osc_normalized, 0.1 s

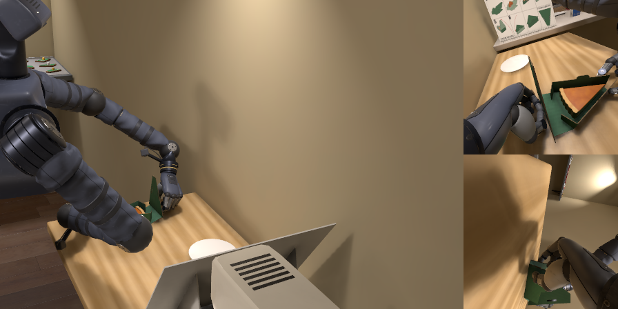R 311 182 26, 85 14 -50, -15 99 1, 9, tips 16 31 124, 15 67 126, 7 43 73, -10 40 65, -22 39 59. L 473 206 12, -40 -6 -92, -14 99 0, 0, tips 17 -40 106, 19 -51 108, 7 -44 68, -10 -42 60, -21 -40 55. Camera 0 -1330 926, 40 83 -39, 91 -41 6

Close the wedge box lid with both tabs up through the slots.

[0.003, -0.001, -0.001, 0.000, 0.000, 0.000, 0.84, 0.000, 0.000, 0.000, 0.000, 0.000, 0.000, 0.000, 0.000, 0.000, 0.000, 0.000, 0.000, 0.000, 0.000, 0.000, -0.014, -0.004, 0.018, -0.007, 0.014, 0.001, 1.00, 0.000, 0.000, 0.000, 0.000, 0.000, 0.000, 0.000, 0.000, 0.000, 0.000, 0.000, 0.000, 0.000, 0.000, 0.000]
